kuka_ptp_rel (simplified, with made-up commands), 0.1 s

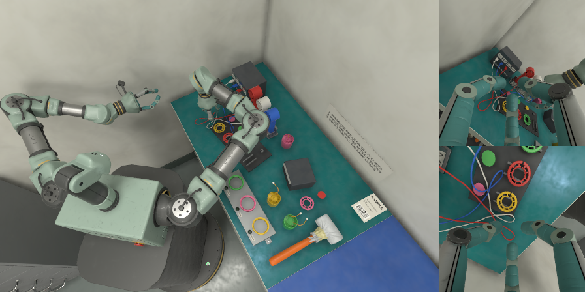R joints 96 35 -87 93 -129 120 67, 538 -192 177, 4 -5 -100, -66 75 -6, 31, tips 0 -24 147, 20 12 146, -20 12 147. L joints 114 46 -126 130 154 40 92, 544 56 282, 69 -69 -19, -5 -31 95, 21, tips 0 18 147, 16 -9 146, -16 -9 147. Torso joints 325. Base. Camera -101 -413 1116, 44 15 -88, 16 -98 -8

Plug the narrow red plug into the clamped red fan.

END
